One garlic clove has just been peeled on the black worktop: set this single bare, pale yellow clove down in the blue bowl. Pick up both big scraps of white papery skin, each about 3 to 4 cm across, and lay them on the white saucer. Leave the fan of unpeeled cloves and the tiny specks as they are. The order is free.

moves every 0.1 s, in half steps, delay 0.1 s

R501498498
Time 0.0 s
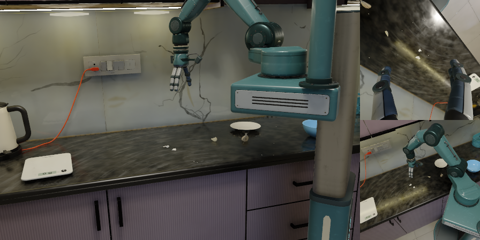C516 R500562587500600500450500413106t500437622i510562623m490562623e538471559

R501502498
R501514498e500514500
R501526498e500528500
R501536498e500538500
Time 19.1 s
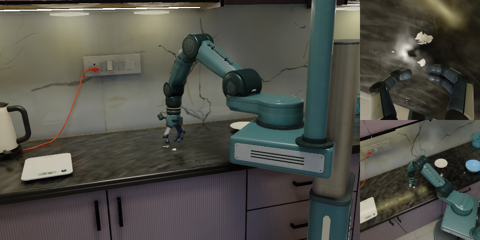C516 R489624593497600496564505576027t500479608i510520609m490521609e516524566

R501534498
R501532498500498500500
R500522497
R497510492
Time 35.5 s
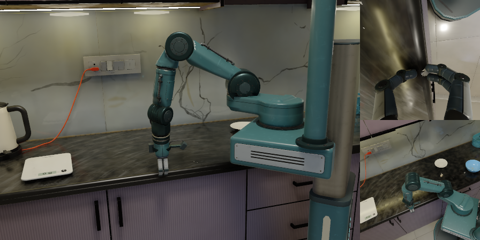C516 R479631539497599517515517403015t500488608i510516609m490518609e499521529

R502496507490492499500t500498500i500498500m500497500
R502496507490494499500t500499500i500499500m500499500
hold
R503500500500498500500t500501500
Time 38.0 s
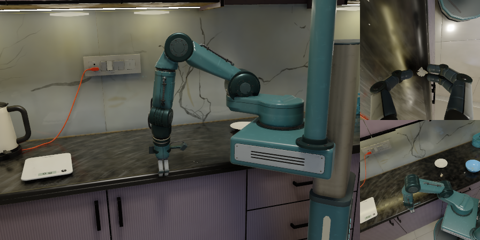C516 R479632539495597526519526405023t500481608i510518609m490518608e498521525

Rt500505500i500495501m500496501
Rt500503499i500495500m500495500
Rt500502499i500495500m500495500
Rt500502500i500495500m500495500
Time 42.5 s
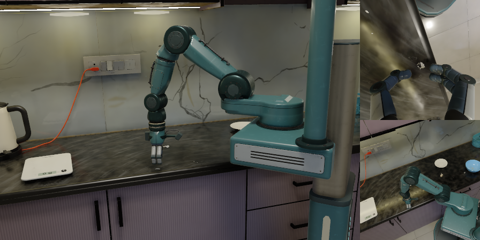C516 R476625544499600498483498402029t500478608i510522609m490522609e500516536

R502500501500584500500t500500501i500499500m500498500
R502500501500586500500t500497502i500501501m500502501
R503500500500586500500i500501501m500501501
R503500500501584498500
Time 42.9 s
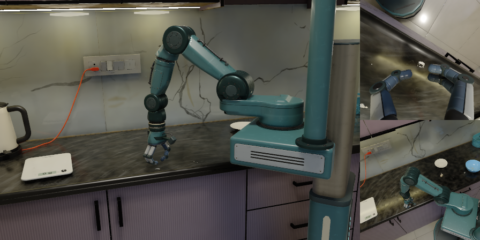C516 R476625544499600499427498432026t500479608i510520608m490520608e499516535

R503500500501584498500
R502500501500584500500
R502502501500582500500
R503500500500556500500
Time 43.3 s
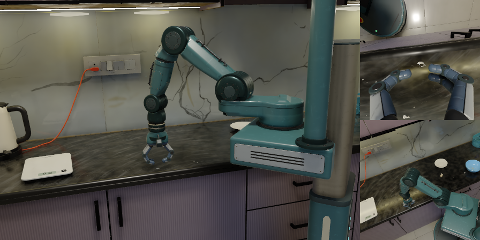C516 R476626544499600500401499490028t500478608i510521609m490521609e499517533

hold
hold
R503512500500500500500
R504522498
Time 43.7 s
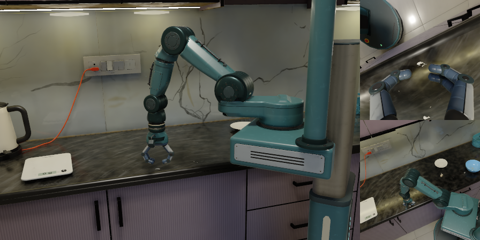C516 R476626544499600500401499514028t500478608i510521609m490521609e499517533

R503522500
R504516501
R504510501
hold
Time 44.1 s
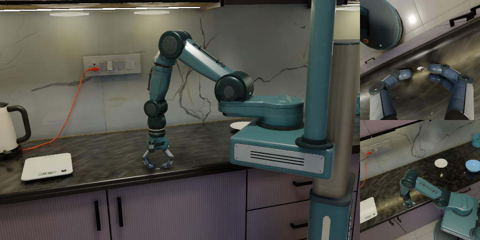C516 R476631543499600500401499515028t500478608i510521609m490521609e496521534

R502502501
Rt500505500i500496500m500496500
Rt500506500i500495500m500495500
R503498500i500495500m500495500
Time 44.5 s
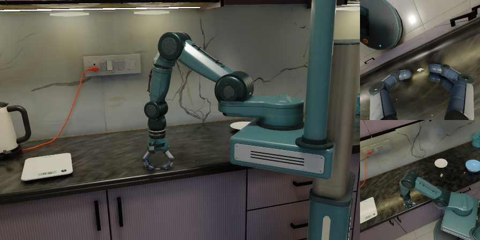C516 R476631544499600500401499515026t500479608i510520609m490520609e496521534

Rt500503500i500495500m500495500
Rt500502500i500495500m500495500
Rt500502500i500495500m500495500
Rt500503500i500495500m500495500
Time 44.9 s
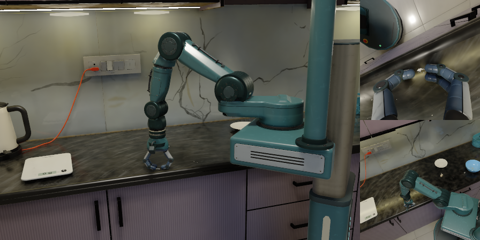C516 R476631543499600500401499515014t500485608i510513609m490513609e496521534

Rt500504500i500495500m500495500
Rt500504500i500495500m500495500
Rt500499500i500499500m500495500
Rm500495500
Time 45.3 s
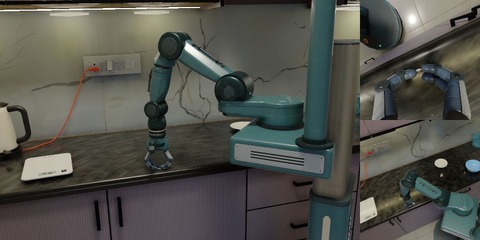C516 R476631543499600500401499515007t500487609i510509610m490508609e496521534

Rt500502499i500498499m500500499
Rt500503499m500502500
Ri500497499
Ri500498499m500500501
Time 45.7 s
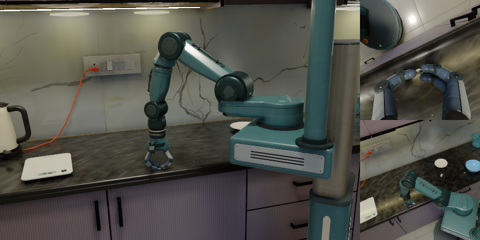C516 R476631543499600500401499515006t500487609i510509609m490506608e496521534

Rm500499500
hold
hold
R502496501
R502492501
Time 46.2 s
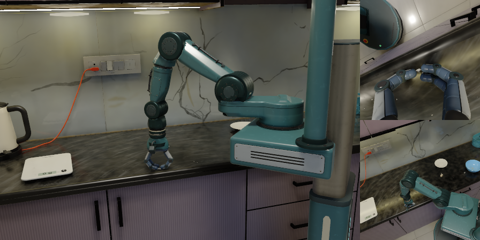C516 R476631543499600500401499515006t500487609i510508609m490506609e496521534

R502488504t500502499
R502486507i500499500
R501484511t500503500i500497500m500497500
R498482514t500505501i500496501m500497501
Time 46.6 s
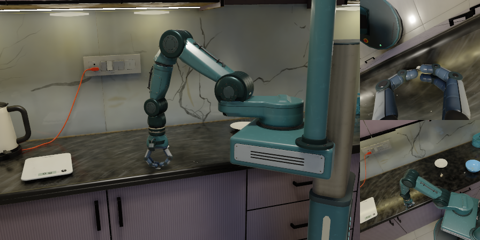C516 R476629544499600500401499514002t500490608i510507609m490506609e497519534

R497480519
R498482520t500505500
R499490513t500501499i500499499m500498499
R502496504t500501499i500498499
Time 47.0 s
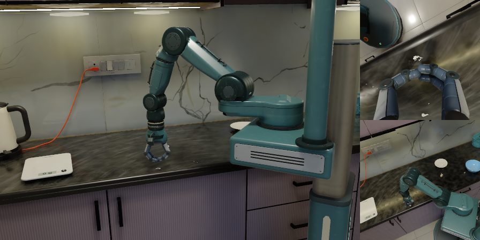C516 R475625548499600500401499515000t500495609i510504610m490503610e499517535

hold
hold
R503500497498532499500t500500499i500500499m500500499
R504502493497564497500t500495500i500506500m500506500
R505504491498576496500t500489501i500511500m500511500
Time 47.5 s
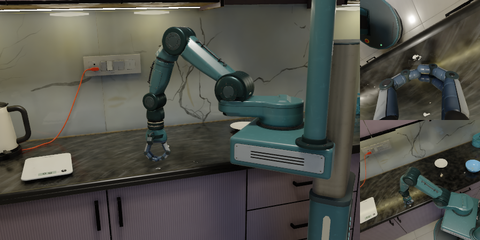C516 R475625548500600500403500524000t500494608i510503609m490503609e499517535

R505504491498578496500t500488501i500514501m500515501
R504502493497578497500t500491500
R504502493497578497500i500507500
R505502491497576497500
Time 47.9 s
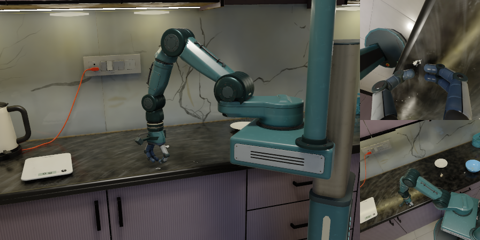C516 R475626546502600497433503574018t500483609i510515609m490516609e498518534

R504504493498568499500
R502512494498542499500
R503518497
R503516500
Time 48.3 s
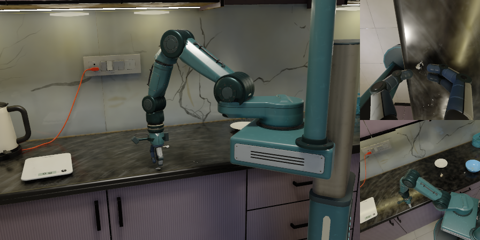C516 R475628544502600495475505597023t500481608i510518609m490518610e497521534

R503512503
R503508503
R503504500
R504500495
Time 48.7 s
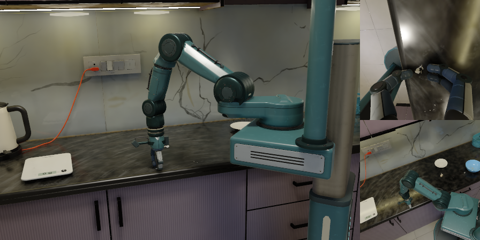C516 R476631544502600495474506597023t500481608i510518609m490519610e496522534

R505500491
R505500491
R505498491
R505498488
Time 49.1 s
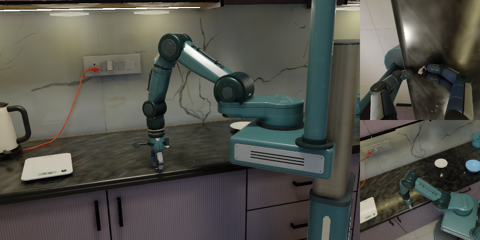C516 R476631543502600495474505596023t500481608i510518609m490519609e496522533

R505500488
R506500490
R505498491
R505498491
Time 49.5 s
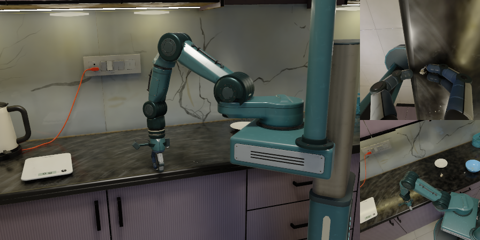C516 R477631540502600495474505596023t500481608i510518609m490519609e496521532

R505500491
hold
hold
R503498500
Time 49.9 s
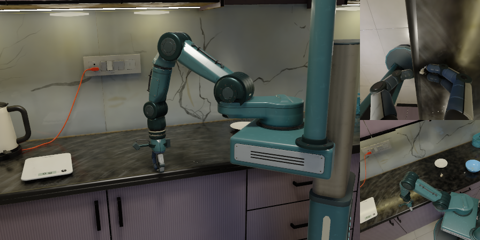C516 R477631539502600495474505596023t500481608i510518609m490519609e496521531

Rm500499500
hold
R503500497
R505500494
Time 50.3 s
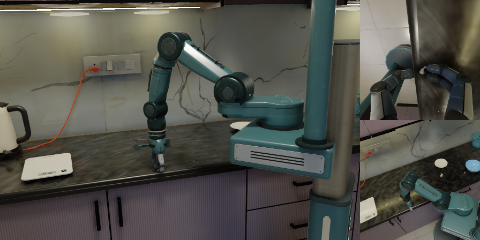C516 R477631538502600495474505596023t500481608i510518609m490518609e496521531

R505498491
R504498493
R504500495
R505500497502502501500
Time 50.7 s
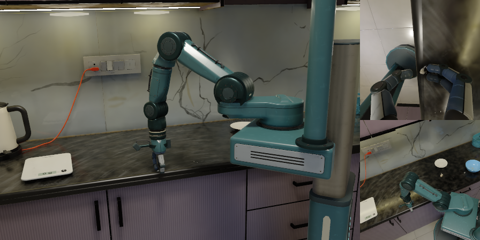C516 R477631537502600495474505596023t500481608i510518609m490518609e496521530

R504498501513502503500
R503498503524504505500m500501500
R500498500527506508500
R498500499527506508500
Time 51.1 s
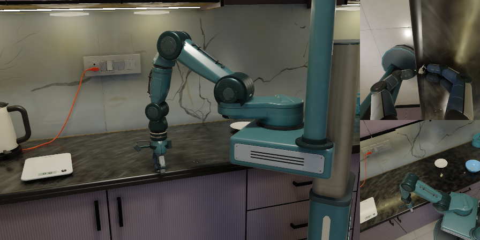C516 R478631537499600507476493597023t500481608i510518609m490518609e496520523

R500500503529506507500
R503500505530506505500
R505502507530506505500
R502502507529506507500
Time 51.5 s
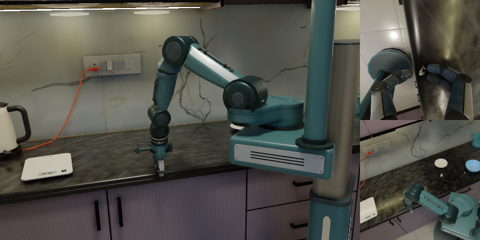C516 R477632537495597524481475595023t500481608i510518609m490519609e501524511

R502500507520504504500
R503498503510502501500
hold
Rt500502500i500499500m500498500
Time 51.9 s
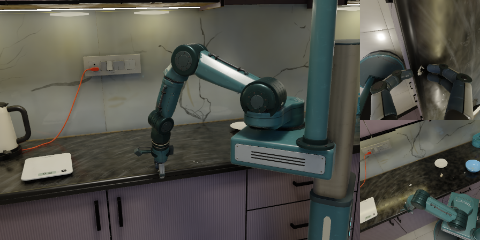C516 R478632538493592538484461591023t500481608i510518609m490519609e506530502

Rt500505500i500495500m500495500
R502498501t500501500m500495500
Rt500499500i500495500m500495500
Rt500499499i500495500m500495500
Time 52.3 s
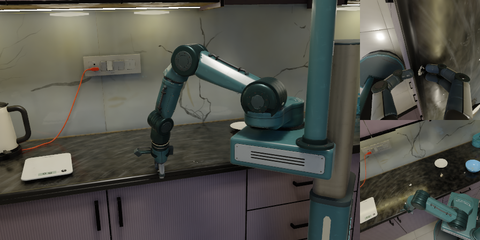C516 R477632538493592538484461591019t500482609i510515609m490515609e507530502

Ri500495500m500495500
Ri500495500m500495500
Ri500495500m500495500
Ri500495500m500495500
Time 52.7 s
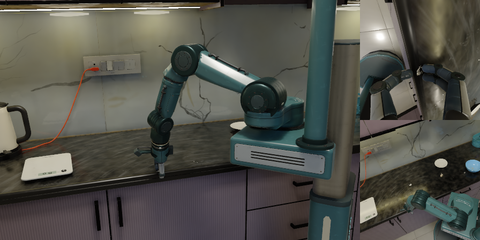C516 R477632538493592538484461591015t500481608i510510609m490510609e506530502

Ri500501500m500495500
Rt500503500i500500499m500500499
hold
Rt500504499i500498500m500500499
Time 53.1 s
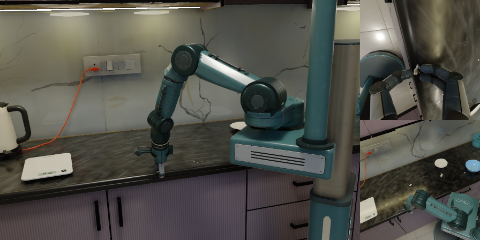C516 R477631538493592538484461591011t500481608i510508609m490506609e506530502

hold
hold
hold
Rt500503499
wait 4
R500500503493500499500
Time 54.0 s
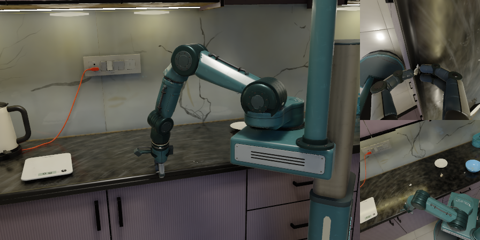C516 R477632538493592538484461591009t500482609i510507609m490506608e507530502

R500498503486500498500
R500498503484502497500
R500498503484502497500
R500498503483500498500
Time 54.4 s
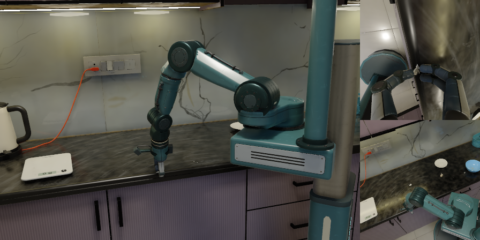C516 R477631538495595531484469594008t500483608i510506609m490506608e504527506

R500496506481500497500
R502496504481500497500t500502500i500499500m500499500
R502498504479500497500
R502498504477500499500t500506501m500497501
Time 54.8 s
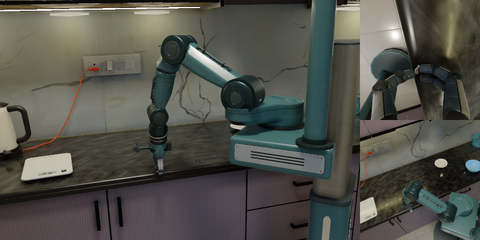C516 R477631538497598519484481597006t500485608i510506609m490506608e499523516

R502498507477500496500t500502500m500500501
R502498507477500496500
R503500505476500497500t500501499i500498500m500499499
R500498506476500497500
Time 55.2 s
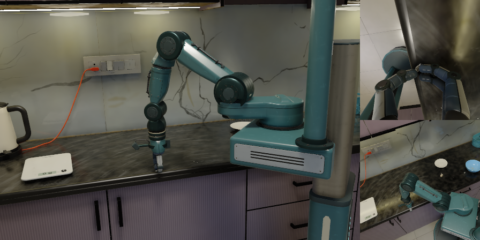C516 R477631539500600502483498599002t500488608i510505609m490505609e495520529

R498498506476500497500
R499498507477500499500
R501498508479500497500t500502500
R499496510481500497500
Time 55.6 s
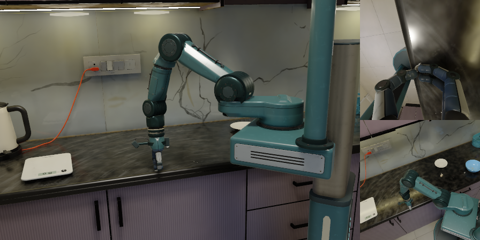C516 R476631540503599485483515597001t500488608i510504609m490504608e496522537

R499496510484500497500
R502498507490500499500i500499500
Rm500499500
hold
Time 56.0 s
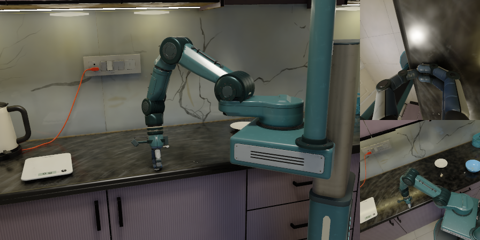C516 R476630542505596474484527595000t500490608i510503609m490504608e497525541

Rt500501500
R503498500
R502494501507498501500t500499500i500502500m500502500
R500490500514496502500i500505500m500505500
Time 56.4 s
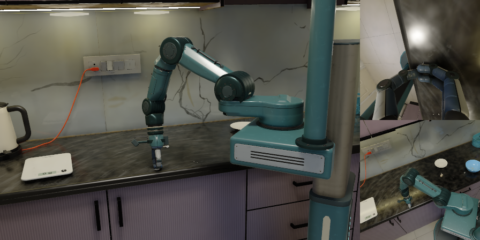C516 R476630542504597476483525595000t500491608i510503609m490503608e497524541

R498488499517494505500t500491501i500514501m500514501
R498490499519492506500
R499494502520490504500
R499496502519490503500t500497500
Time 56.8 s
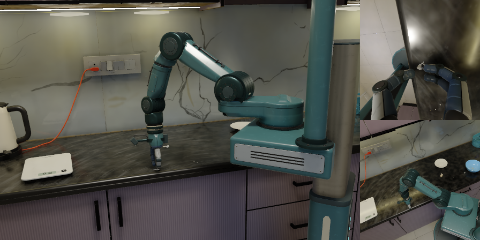C516 R475628542502599490477510597018t500483609i510515610m490515609e497520535

R500498500511496502500
hold
hold
hold
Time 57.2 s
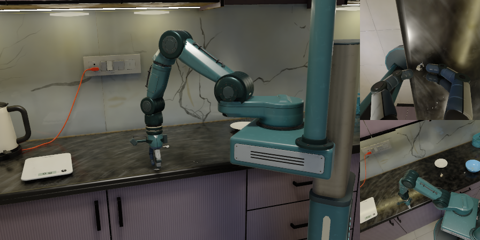C516 R474628542501600495475505597021t500481609i510517610m490517610e497520533

R503498503500532500500t500497500i500504500m500503500
R503496503500566500500m500504500
R504496501500578500500
R503498500500580500500
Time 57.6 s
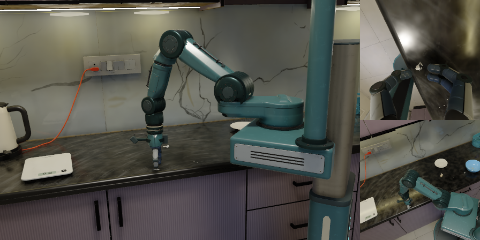C516 R474628542500600495507505600026t500479609i510520610m490520610e497519533

R502498501500582500500
R502498501500580500500
R503500503500580500500i500500499
R503500500500580500500
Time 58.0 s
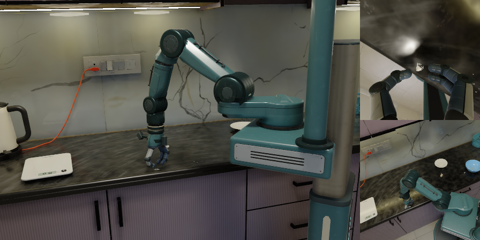C516 R474628543497600496563505577028t500479609i510521610m490521610e498519532

R503500500502580501500
R503500500502580501500
R503502500500582500500
R503506500500576500500
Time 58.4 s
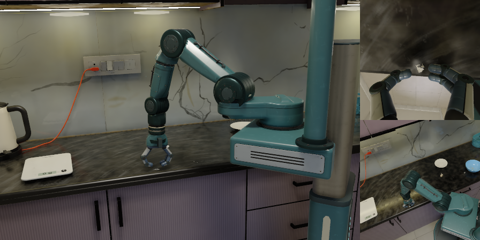C516 R474628542495600499596505527028t500478609i510520609m490521610e498519531

R503510500500554500500
R504512501500530500500
R503510500500514500500
R502506501
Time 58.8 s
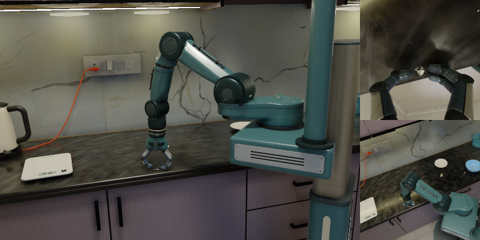C516 R474631542495600501599505491028t500478609i510520609m490521610e497521530

R495502503
R487500502
R477500501
R469500502
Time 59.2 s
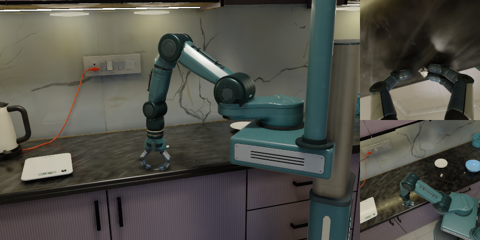C516 R472631543495600501599505491028t500478609i510520609m490521609e496522530

R463498505
R461498505
R459500504
R458500503
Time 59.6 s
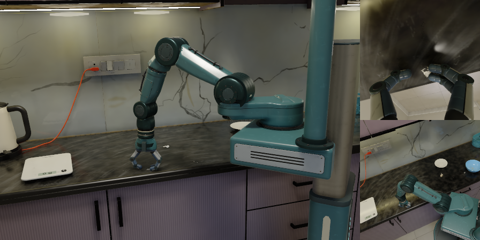C516 R463631543495600501599505491028t500478609i510520609m490521609e494525529

R456498504
R458498506m500499500
R459500504
R459498504
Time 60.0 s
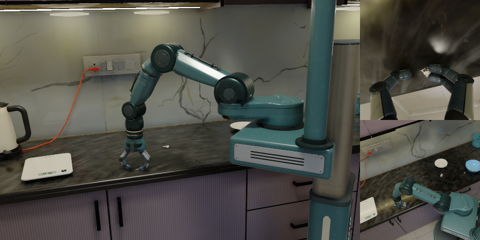C516 R452631544495600501599505491028t500478609i510520609m490520609e489531528

R461498505499498502500
R465498504499494502500
R476498500502478501500
R486498498502462501500
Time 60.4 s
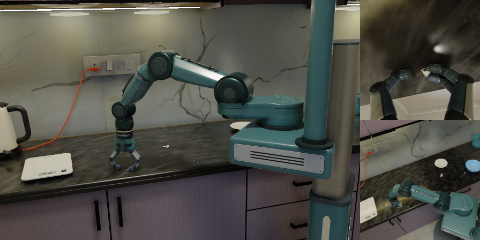C516 R445631545495600500600505495028t500478609i510520609m490520609e487535528

R491498498499456502500
R493498496499456502500
R494500495500456500500
R494500492500454500500
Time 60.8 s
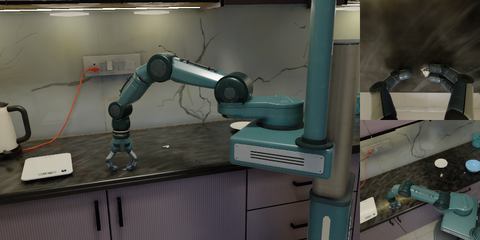C516 R442631544495600498596505528028t500478609i510520609m490520609e486537529

R494498492500454500500
R494498492500456503500m500501500
R497498492499456502500
R497498492500456500500
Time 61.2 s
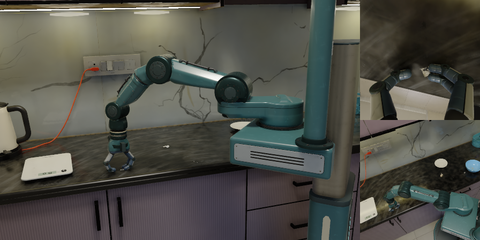C516 R440631542496600497581505559028t500478609i510520609m490520609e485538528

R497498492500456500500
R498498490500456500500
R499498489500456500500
R499498489499456502500
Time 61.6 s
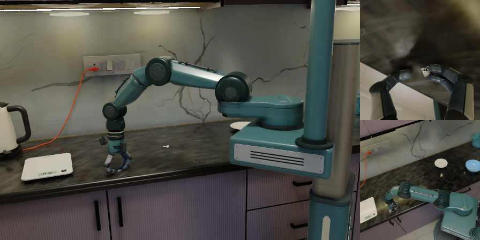C516 R439631540498600496553505585028t500478609i510520609m490521609e485540528

R502498489499456502500
R504498490500458500500
R502498494500474500500
hold
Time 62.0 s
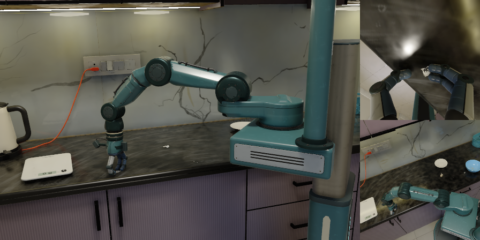C516 R439631537499600495527505596028t500478609i510520609m490521609e484540527

hold
hold
R504498495500482500500
R505498491500466500500
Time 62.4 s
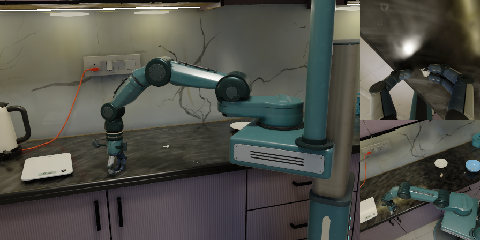C516 R439631537499600495525505597028t500478609i510520609m490521609e484540527

R506498490500460500500
R506498490500460500500
R506498490500460500500
R508500491500460500500
